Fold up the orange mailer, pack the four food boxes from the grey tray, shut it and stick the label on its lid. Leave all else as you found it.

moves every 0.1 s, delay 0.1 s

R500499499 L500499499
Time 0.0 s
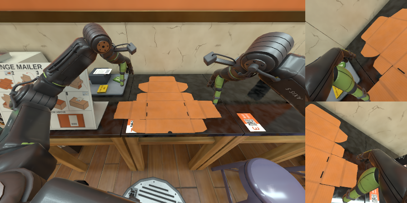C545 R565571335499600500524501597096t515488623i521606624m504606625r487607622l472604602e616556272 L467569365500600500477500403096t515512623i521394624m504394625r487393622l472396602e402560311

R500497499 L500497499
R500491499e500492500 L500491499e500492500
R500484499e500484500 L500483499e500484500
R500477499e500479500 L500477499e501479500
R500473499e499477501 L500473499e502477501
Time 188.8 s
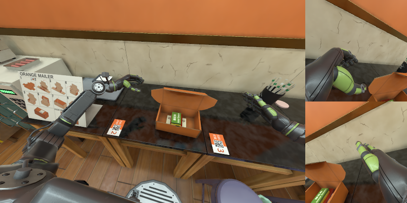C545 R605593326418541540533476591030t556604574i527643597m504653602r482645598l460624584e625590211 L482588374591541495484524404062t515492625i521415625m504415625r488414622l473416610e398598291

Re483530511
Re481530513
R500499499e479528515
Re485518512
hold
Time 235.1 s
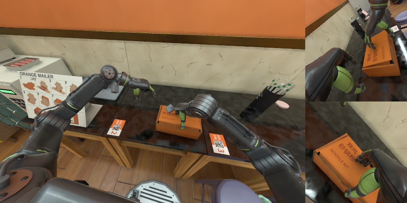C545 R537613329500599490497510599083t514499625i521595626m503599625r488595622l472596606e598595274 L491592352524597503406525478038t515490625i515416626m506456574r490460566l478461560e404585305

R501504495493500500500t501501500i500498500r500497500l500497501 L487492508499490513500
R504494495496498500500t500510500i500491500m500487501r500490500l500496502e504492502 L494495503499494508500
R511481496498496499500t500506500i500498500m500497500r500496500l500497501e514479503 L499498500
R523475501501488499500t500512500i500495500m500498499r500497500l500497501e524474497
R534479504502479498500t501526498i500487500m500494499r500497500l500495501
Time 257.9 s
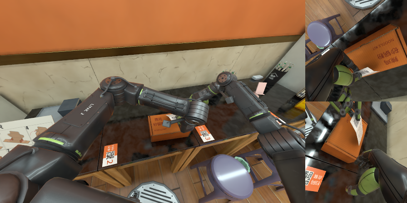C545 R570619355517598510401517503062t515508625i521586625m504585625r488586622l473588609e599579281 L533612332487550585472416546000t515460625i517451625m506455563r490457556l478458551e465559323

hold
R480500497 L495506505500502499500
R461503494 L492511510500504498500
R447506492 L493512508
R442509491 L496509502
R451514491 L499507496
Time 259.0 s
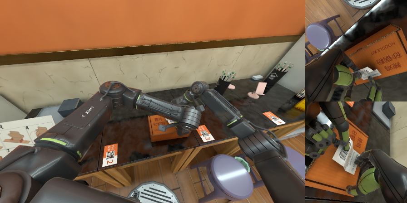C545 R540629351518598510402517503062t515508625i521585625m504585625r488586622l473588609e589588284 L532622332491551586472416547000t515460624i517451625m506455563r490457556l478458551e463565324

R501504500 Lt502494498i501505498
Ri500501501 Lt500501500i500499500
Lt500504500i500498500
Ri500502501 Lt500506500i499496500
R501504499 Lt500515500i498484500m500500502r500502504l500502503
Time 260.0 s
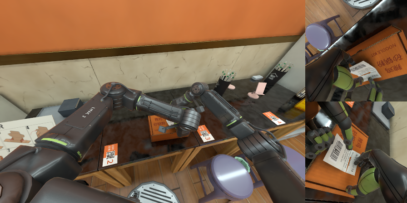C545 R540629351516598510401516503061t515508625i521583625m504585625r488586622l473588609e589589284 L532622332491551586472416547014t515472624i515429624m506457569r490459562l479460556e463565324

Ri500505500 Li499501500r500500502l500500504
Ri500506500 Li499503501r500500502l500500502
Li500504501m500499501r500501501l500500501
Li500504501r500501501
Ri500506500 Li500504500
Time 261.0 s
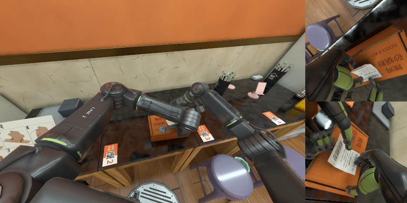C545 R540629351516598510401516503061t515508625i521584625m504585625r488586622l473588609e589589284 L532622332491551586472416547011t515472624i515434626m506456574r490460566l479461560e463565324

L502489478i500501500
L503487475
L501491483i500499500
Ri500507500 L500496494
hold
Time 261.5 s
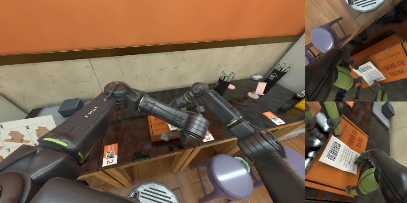C545 R540629352516598510401516503062t515508625i521585625m504585625r488586622l473588609e589589284 L533618322491550586472416547011t515472624i515435626m506456574r490460566l479461560e467564323

hold
R498498488498508499500 L488491493t500506500i500494500
R497493478497517501500 L475481486499499500500t500517500i500482500
R495492480497524502500i500502500 L462474485496495498500t500518500i500482500e470487507
R494495487496527503500i500496500 L452472488493491497500e458486507
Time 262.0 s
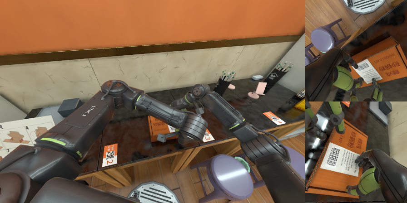C545 R540628345516599505403515519065t515508625i521591625m504585625r488586622l473588609e594591279 L526613318490552585471417548026t515481625i515424626m506456574r490460566l479461560e460561324

R493498492496529503500i500494500e507505492 L446474497488486495500
R493499494496529503500 L444479506484482494500
R493499496496529504500 L445484512482479494500i500499500
R493499495496529504500 L449489515482478494500
R493498495496529504500 L451490518482478493500
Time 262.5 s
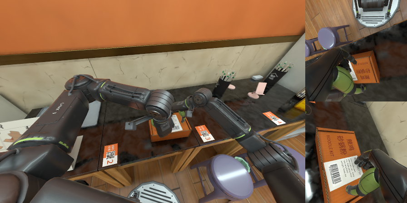C545 R537627342510599491423513562062t515508625i521586625m504585625r488586622l473588609e596594275 L500603318476571567451432555039t515490624i515416626m506456574r490460566l479461560e433558324

R492498496496529504500 L452490519482478493500
R491499497496529504500 L452491518482478493500
R492499499496527503500 L454492518483480493500
R496507499497517502500 L462494514486484495500
R499514499 L475495509490489497500
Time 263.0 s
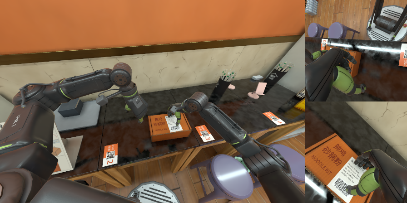C545 R532627340497598482465515592062t515508625i521586625m504585625r488586622l473588609e594599274 L474599327469591527422459547040t515491624i515416626m506456574r490460566l479461560e402560311

R501511499 L489497504495494499500
R502504496
R504496487m500503502 L501499500
R505489479
R505492477
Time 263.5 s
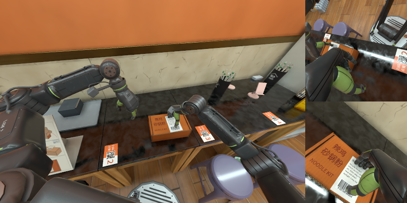C545 R532629339495598482469515594062t515508625i521585625m504586625r488586622l473588609e594600273 L467598329470594515416466542040t515491624i515416626m506456574r490460566l479461560e397561307

R504501479m500499500
R502509487m500499499 L500499498
R501512496
R501508500
R502504497
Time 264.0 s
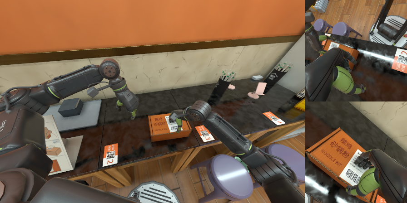C545 R533630331495598483469515594061t515508625i521585625m504584624r488586622l473588609e597602268 L467598329470594515416466542040t515491624i515416626m506456574r490460566l479461560e397561307

R503496488
R505489479m499502502r500501500
R505491477
R504500479
R503509488m500499500
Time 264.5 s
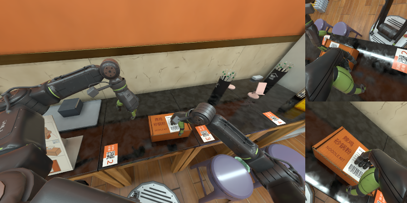C545 R535628324495598482469516594062t515508625i521585625m504586626r488586622l473588609e600602265 L467598329469594515416466543040t515491624i515416626m506456574r490460566l479461560e397561307

R501512496
R500508499
R501504498m500501500
R502492500
R505478504499499500500m501502501
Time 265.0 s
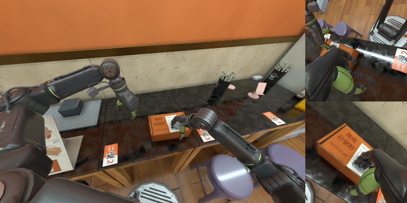C545 R535630322495598483469515594062t515508625i521585625m504584625r488586622l473588609e602603263 L467598329470594515416466542040t515491624i515416626m506456574r490460566l479461560e397561307

R515467512502495500500
R527465518505490499500
R537470521506488499500
R542476523507487500500m499500500
R544481524508486500500
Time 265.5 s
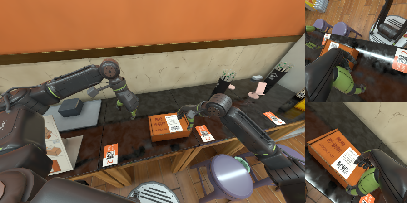C545 R546616330498599488458510590062t515508625i521585625m505586625r488586622l473588609e607595265 L467598329470594515416466542040t515491624i515416626m506456574r490460566l479461560e397561307

R543483523508486499500
R535487518506489499500
R524491512505492499500
R512495505
hold
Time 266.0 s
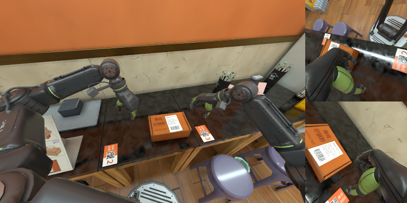C545 R566608341500600499439500579062t515508625i521585625m504586625r488586622l473588609e613588262 L467598329469594515416466542040t515491624i515416626m506456574r490460566l479461560e397561307

R500499499
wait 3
L501499499
hold
L501499499
hold
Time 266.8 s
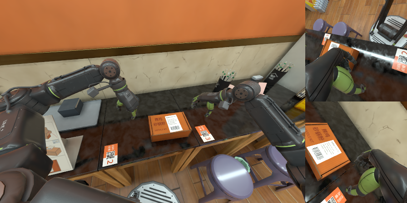C545 R567608341500600500438500579062t515508625i521585625m504586625r488586622l473588609e614588262 L467598329469594515416466542040t515491624i515416626m506456574r490460566l479461560e397561307

hold
hold
hold
hold
hold
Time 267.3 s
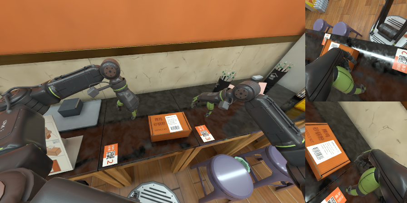C545 R567608341500600500438500579062t515508625i521585625m504586625r488586622l473588609e614588262 L467598329469594515416466542040t515491624i515416626m506456574r490460566l479461560e397561307

hold
hold
hold
hold
hold
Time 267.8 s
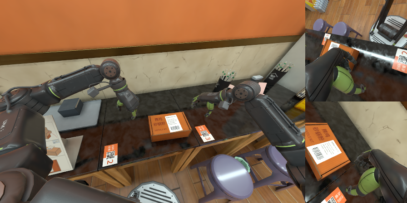C545 R567608341500600500438500579062t515508625i521585625m504586625r488586622l473588609e614588262 L467598329469594515416466542040t515491624i515416626m506456574r490460566l479461560e397561307

done
